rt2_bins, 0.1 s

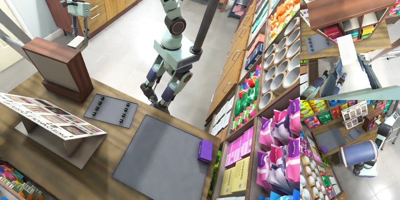R 558 -176 1114, 28 24 -93, 61 -79 -2, 52. Base. Camera 669 684 1656, -35 -46 -82, -85 52 7

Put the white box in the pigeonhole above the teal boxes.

0 136 126 130 128 128 128 164 128 128 128
